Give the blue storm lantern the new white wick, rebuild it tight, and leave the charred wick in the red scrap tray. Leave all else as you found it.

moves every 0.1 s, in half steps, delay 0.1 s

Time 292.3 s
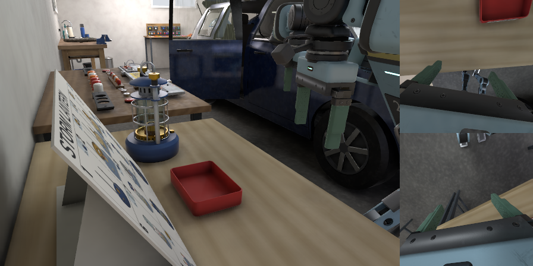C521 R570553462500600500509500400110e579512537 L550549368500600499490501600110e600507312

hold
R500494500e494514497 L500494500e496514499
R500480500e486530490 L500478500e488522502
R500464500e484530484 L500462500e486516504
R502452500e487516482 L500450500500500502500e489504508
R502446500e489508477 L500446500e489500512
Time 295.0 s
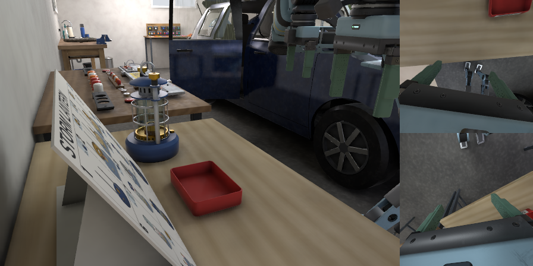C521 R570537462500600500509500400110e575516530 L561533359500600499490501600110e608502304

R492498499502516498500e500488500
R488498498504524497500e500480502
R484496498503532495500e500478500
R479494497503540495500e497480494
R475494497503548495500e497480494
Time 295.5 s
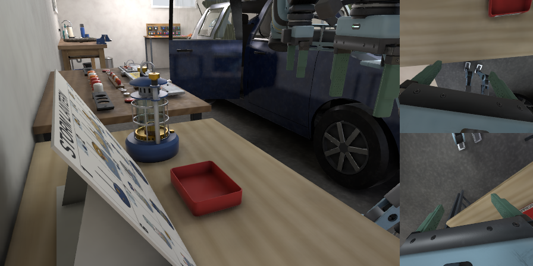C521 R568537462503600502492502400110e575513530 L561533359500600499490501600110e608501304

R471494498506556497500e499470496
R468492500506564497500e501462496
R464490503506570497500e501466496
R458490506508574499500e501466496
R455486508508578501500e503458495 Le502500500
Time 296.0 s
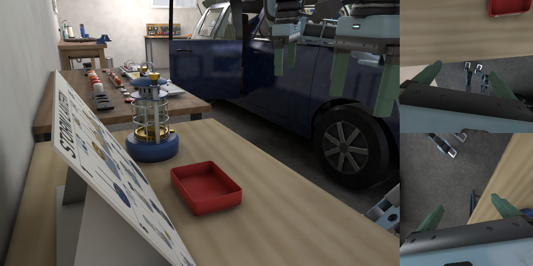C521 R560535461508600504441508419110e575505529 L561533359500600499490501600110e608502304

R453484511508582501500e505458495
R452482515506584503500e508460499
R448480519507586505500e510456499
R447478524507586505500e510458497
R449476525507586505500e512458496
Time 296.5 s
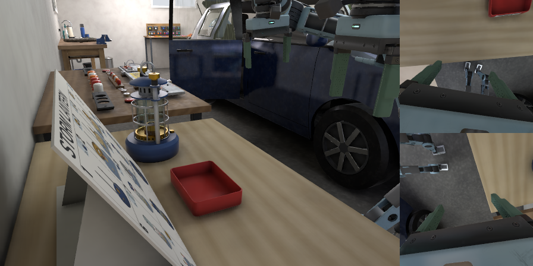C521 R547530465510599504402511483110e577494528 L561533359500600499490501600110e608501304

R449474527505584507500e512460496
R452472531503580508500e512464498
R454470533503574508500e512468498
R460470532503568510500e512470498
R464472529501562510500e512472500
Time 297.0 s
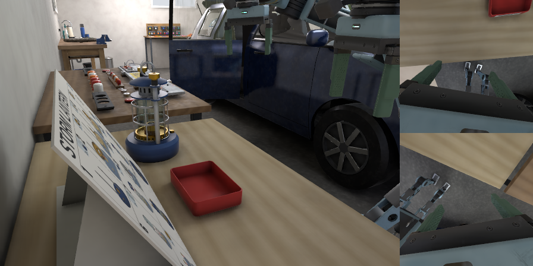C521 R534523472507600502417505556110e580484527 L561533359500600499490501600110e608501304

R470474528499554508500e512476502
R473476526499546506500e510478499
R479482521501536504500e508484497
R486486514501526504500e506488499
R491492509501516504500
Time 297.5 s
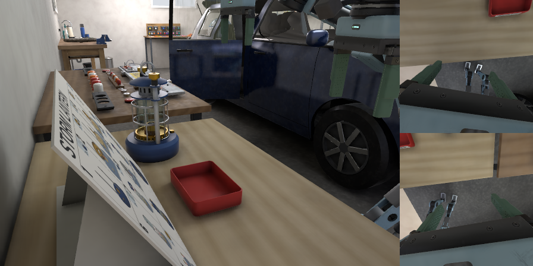C521 R526517479502600500452501588110e583478527 L561533359500600499490501600110e608501304

R495496505500508502500
R498498502
hold
hold
B501499501
B506496507
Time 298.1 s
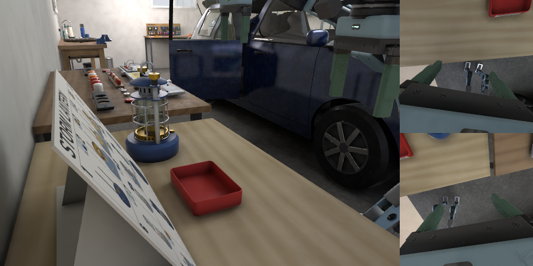C521 R524516480500600500459500591110e583477527 L561533359500600499490501600110e608501304

B514490518
B524483530
B533477540
B541473549
B545470555
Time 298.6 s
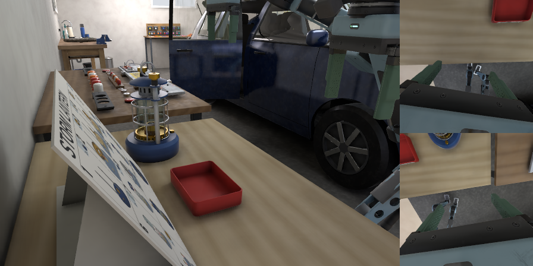C521 R511515474500600500452500588110e566477525 L557533356500600500482500598110e609501305

B548469558
B548469558
B546470556
B542472552
B536476544
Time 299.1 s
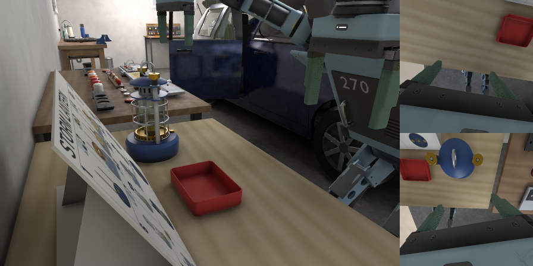C521 R478516451500600500434500575110e521477512 L548533346500600500462501593110e610501307

B528481535
B519487524
B509494512
hold
hold
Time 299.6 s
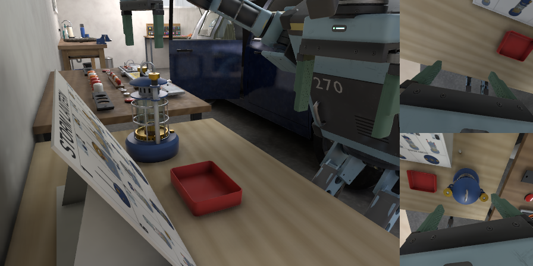C521 R463516436500600500426500567110e499477502 L544533339501600500452501588110e610501307

hold
hold
hold
hold
hold
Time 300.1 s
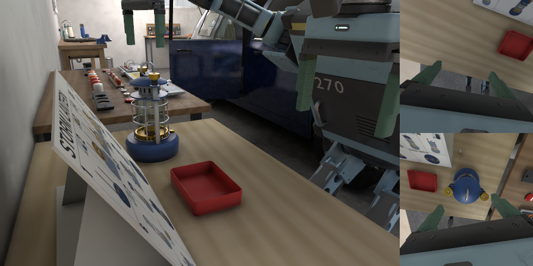C521 R463516436500600500426500567110e499477502 L545533340501600500452501588110e610501307

R495502511500518500460
R491506521500536500460
R486508532500548500460
R487510536500556498460
R485510538500560498471
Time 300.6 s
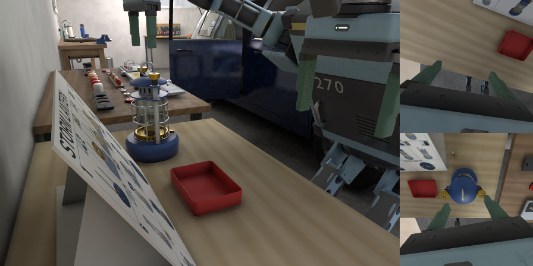C521 R462517440500600500443500582072e499478505 L545533339501600500452501588110e610501307

R485512536500558500500
R486524532500554500500
R488540528500546500500e502510528
R492554517500528500500e499514522
R497556508
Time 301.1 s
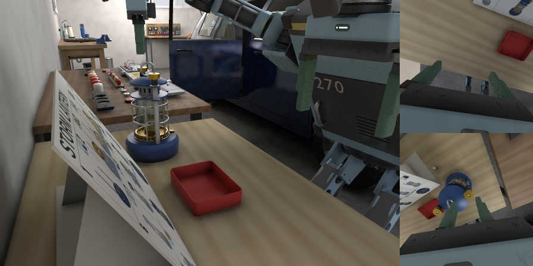C521 R458523449501600500490500600043e499480512 L545533340500600500452501588110e610501307

R500548502500502500500
R500534500500500500460
R500518500500500500460
R500506500500500500460
hold
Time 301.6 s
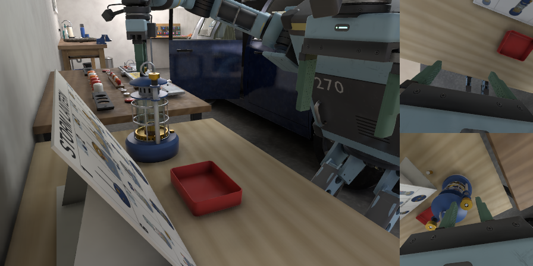C521 R458533450501600500495500600043e498484515 L545533339500600500452501588110e610501307

hold
hold
R500500498500500500464
hold
R500500500500498500500
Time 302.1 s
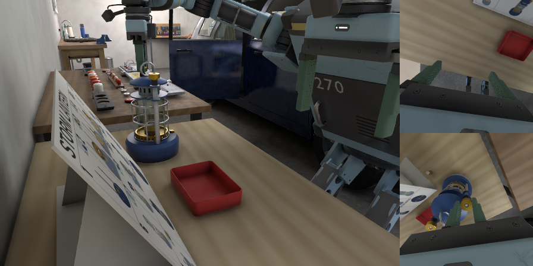C521 R458533450501600500495500600025e498484515 L545533339500600500452501588110e610501307

R500500500500486500500
R500502500500472500500
R500502500500466500500
R500504500500468500500
R500504500500480500500
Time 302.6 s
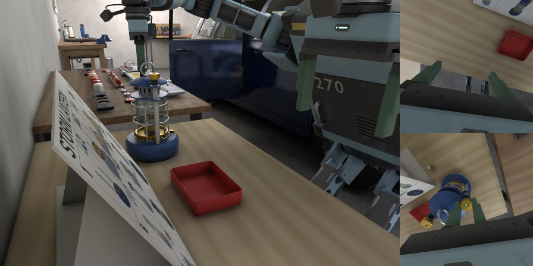C521 R458533450501600500480500598025e498484515 L545533340500600500452501588110e610501307

R500504500500492500500
hold
hold
R500504500500456500500
R500504500500412500500e498504500
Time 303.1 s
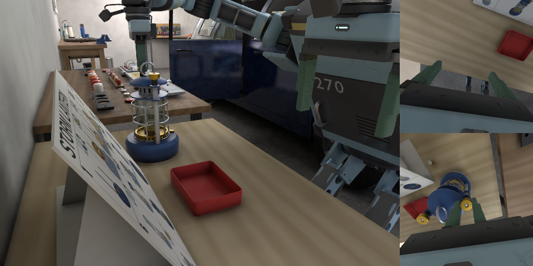C521 R458533450501600500471500596025e498485515 L545533340500600500452501588110e610501307

R500502500500394500500
R500502500500392500500
R500502500500392498500
R500502500500392498500
R500502500500394498500e498508500
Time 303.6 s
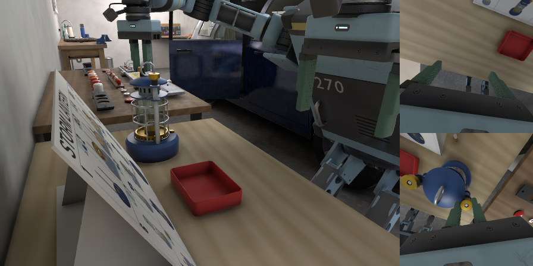C521 R458533450501600500407501536025e497487515 L545533340500600500452501588110e610501307

R500502500500394498500
R500502500500392498500
R498502500500392498500
R498502500500392498500e498506498
R498502500500394498500
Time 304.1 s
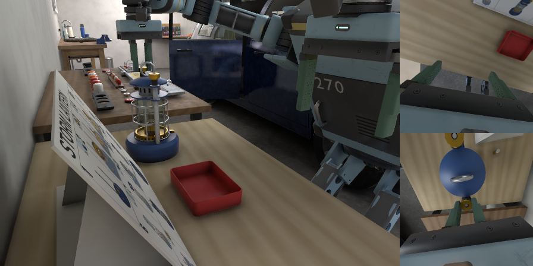C521 R458533450501600500419501442025e496490515 L545533340500600500452501588110e610501307

R498502500500394498500
R498502500500392498500
R498500500500392498500e497504496
R498500498500392500500
R498500498500392500500
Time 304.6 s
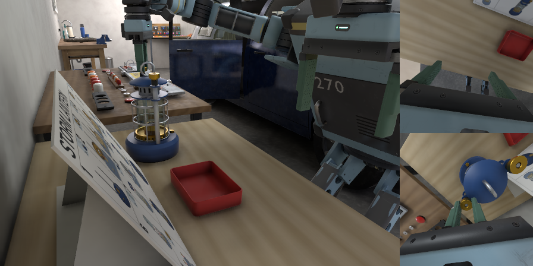C521 R458533450501600500504500400025e495492515 L545533340500600500452501588110e610501307

R500500498500400500500
R500500498500438500500
R500500498500476500500
hold
hold
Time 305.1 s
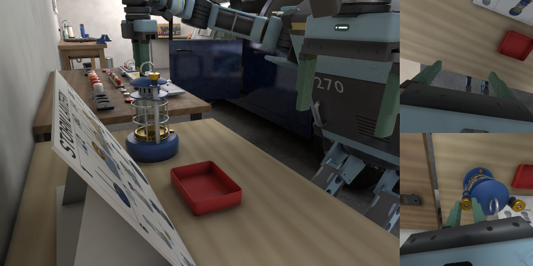C521 R458533450501600500566500425025e495494515 L545533340500600500452501588110e610501307

R500500498500502500510
hold
hold
hold
R500500500500508500500
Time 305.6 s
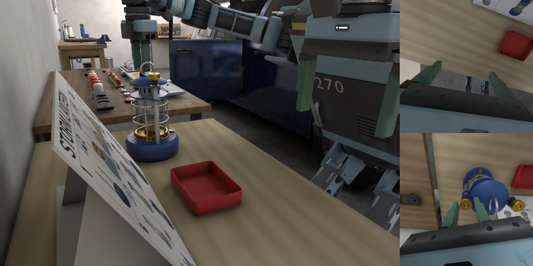C521 R458533450501600500566500425035e495494515 L545533339501600500452501588110e610501307

R500500500500546500500e502490498
R500500500500588500500
R500500500500610500500
R500500500500614500500
R500500500502614500500e504488499
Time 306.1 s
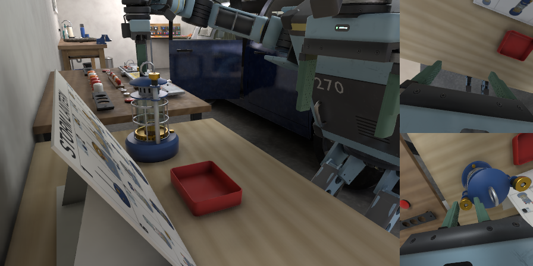C521 R458533450501600500518500402035e495492515 L545533339501600500452501588110e610501307

R500500500502614500500
R500498500500616502500
R500500500500616502500e504488501
R500500500500614500500
R500500500500614500500
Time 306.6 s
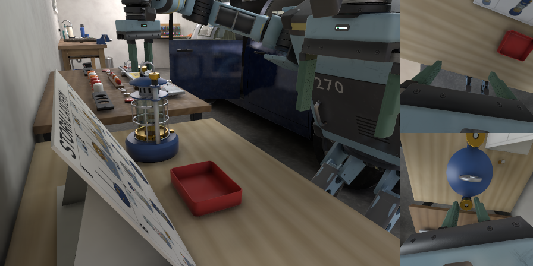C521 R458533450501600501423501437035e496490515 L545533340500600500452501588110e610501307

R500500500500614500500
R500500500500614502500e504488501
R500500500500616502500
R500500500500616500500
R500500500500614500500e504488499
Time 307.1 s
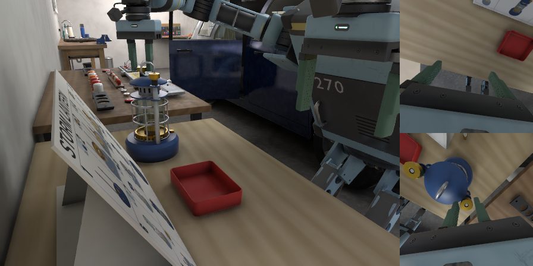C521 R458533450501600500407501536035e497487515 L545533340500600500452501588110e610501307

R498500500500614500500
R500498500500614502500
R500500500500614500500e506486499
R500500500500614500500
R500500500500616500500
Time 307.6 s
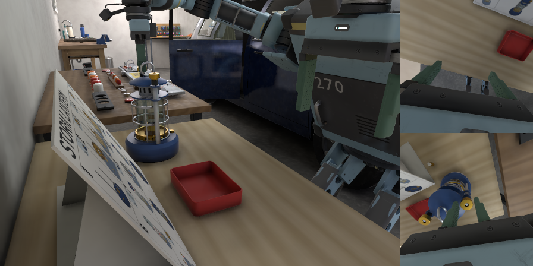C521 R458533450501600500485500599035e498484515 L545533340501600500452501588110e610501307

R500500500502614500500
R500500500502614500500e507482495
R500498500500614502500
R500498500500614502500
R500500500500614500500
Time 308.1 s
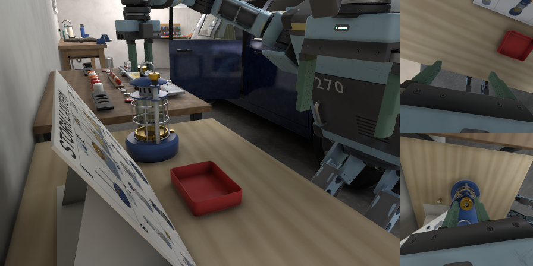C521 R458533450501600500579499561035e500480514 L545533339501600500452501588110e610501307

R500500500500608500465e507482495
R500500500500568500500
R500500500500526500500
hold
R500500500500492500500
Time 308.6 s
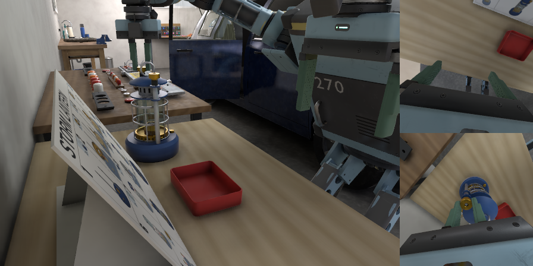C521 R458533450501600501600499493025e501477513 L545533339500600500452501588110e610501307

R500500500500452500500e491524507
R500500500500410500500
R500500500500390500500
R500500500500384498500
R500502500500384498500
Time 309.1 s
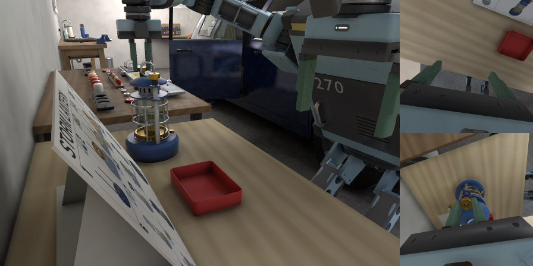C521 R458533450501600500589499546025e499482514 L545533340501600500452501588110e610501307

R500502500500386498500e496510501
R500502500500386498500
R500502500500386498500
R500502500500386498500
R500502500500386500500e496508501
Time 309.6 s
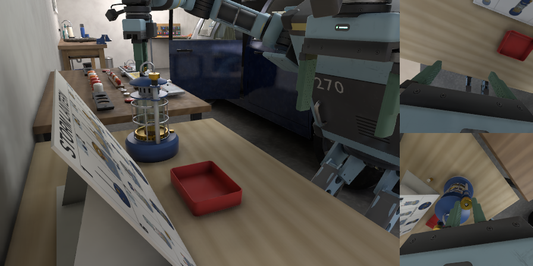C521 R458533450501600500504500600025e498485515 L545533340500600500452501588110e610501307

R500502498500386500500
R500502498500388498500e500500498
R500502498500388498500
R500502498500388498500
R500502498500386498500
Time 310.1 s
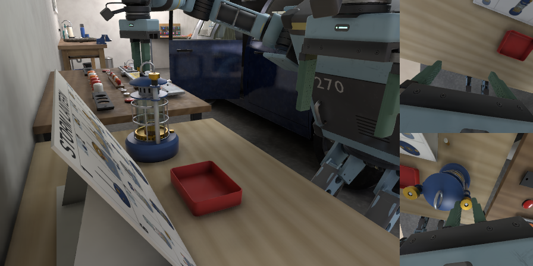C521 R458533450501600500416501554025e497487515 L545533340500600500452501588110e610501307

R500502498500384498500e498508500
R502502498500384498500
R502502498500386498500
R502502498500386498500
R502502498500384498500e497504496
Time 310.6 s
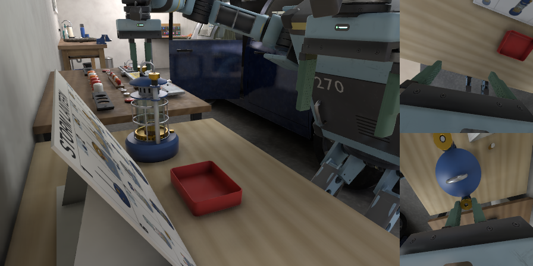C521 R458533450500600500411500454025e496490515 L545533340500600500452501588110e610501307

R502502498500384498500
R502502498502386498500
R502502498502386498500
R502502498502384498500
R502502500502384498500e497506496
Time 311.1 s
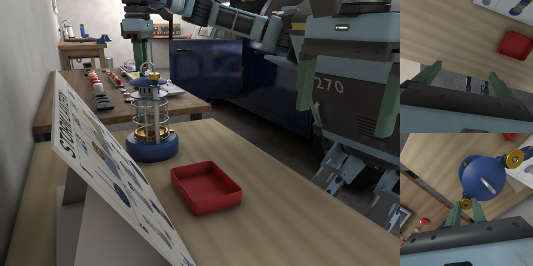C521 R458533450500600500497500400025e495492515 L545533340501600500452501588110e610501307

R502502500500390498500
R502502500500428498500
R502502498502472498500
hold
R502502500500500500500
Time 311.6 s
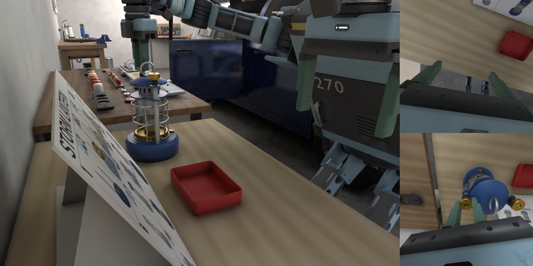C521 R458533450501600500566500425025e495493515 L545533340500600500452501588110e610501307

R502502500500500500500
hold
R502502500500500500510
hold
hold
hold
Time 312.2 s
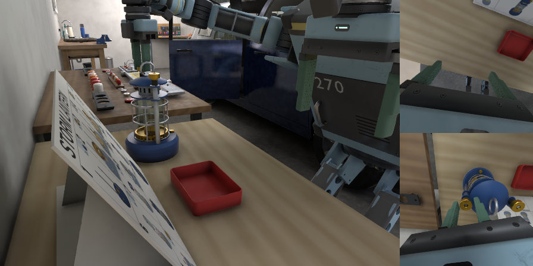C521 R458533450501600501566500425035e495494515 L545533339501600500452501588110e610501307

R500500500500506500500
R500500498500542500500
R500500500500586500500e502492500
R500500500500610500500
R500498500500614500500
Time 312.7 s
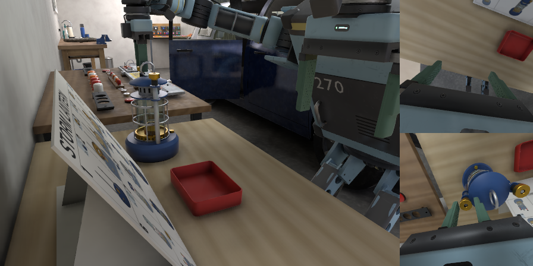C521 R458533450501600501530500405035e495493515 L545533339501600500452501588110e610501307

R498498500500614500500e504488501
R500500500500614500500
R500500500500616502500
R500500500502616502500
R500500500500614500500e504488501
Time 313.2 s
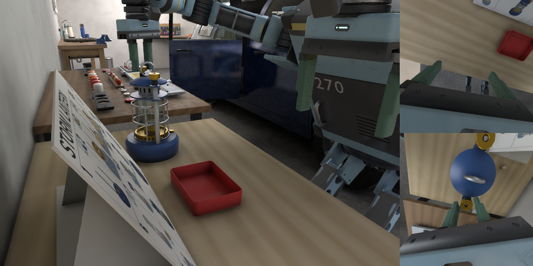C521 R458533450501600500431501427035e496491515 L545533339500600500452501588110e610501307

R500500500500614500500
R500500500500614500500
R500500500500614500500
R500500500500616502500e504488501
R500500500500616502500
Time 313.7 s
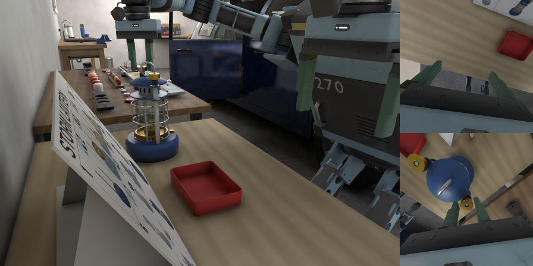C521 R458533450501600500403501524035e496489515 L545533339500600500452501588110e610501307

R500500500500614500500
R500500500500614500500e504488497
R498500500500614500500
R500498500500614500500
R500500500500614500500e506484497
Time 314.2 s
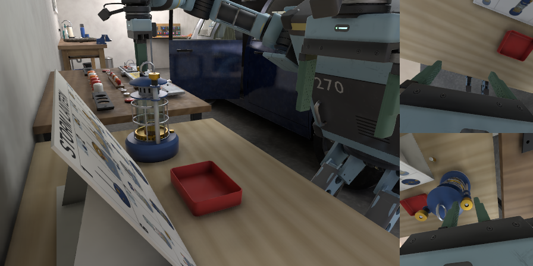C521 R458533450501600500473500596035e498485515 L545533339501600500452501588110e610501307

R500500500502614502500
R500498500502614502500
R500500500500616500500
R500500500498616500500e506484499
R500500502500614500500
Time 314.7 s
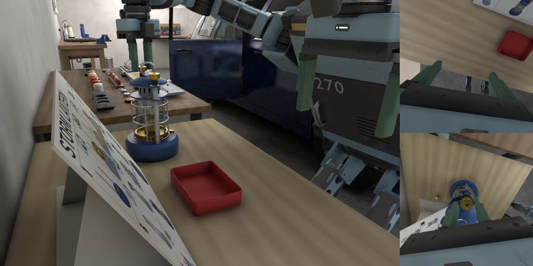C521 R458533450501600500571499571035e499482514 L545533339500600500452501588110e610501307

R500498500500614502500
R500500500500610500465
R500500500500572500500
R500500500500528500500
hold
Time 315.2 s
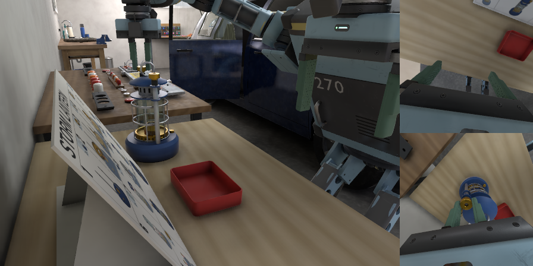C521 R458533450501600500600499494026e500479514 L545533340501600500452501588110e610501307

R500500500500494500500
R500502500500456500500e492516503
R500502500500414500500
R500502500500392500500
R500502500500386500500
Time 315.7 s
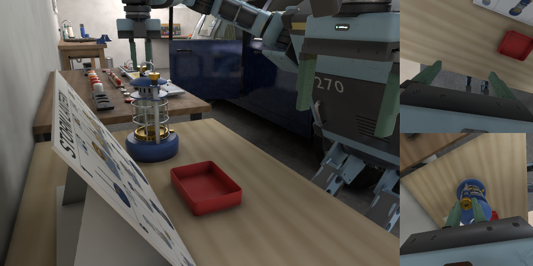C521 R458533450501600500594499534025e499481514 L545533340500600500452501588110e610501307

R500502500500384498500
R500502500500384498500
R500502500500386498500
R500502500500386498500e495508497
R500502500500384500500
